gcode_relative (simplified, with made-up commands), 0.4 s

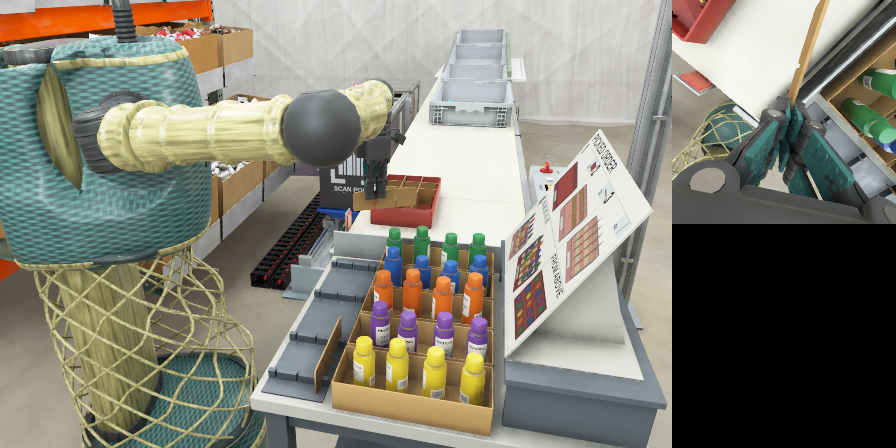R 612 -41 164, 0 0 -100, 22 -98 0, 2. Base. Camera 522 -1269 631, -1 91 -41, 100 0 -2

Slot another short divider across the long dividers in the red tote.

G91 G1 X30.8 Y89.8 Z-12.7 A0.0 B0.1 C-12.8 S0.0
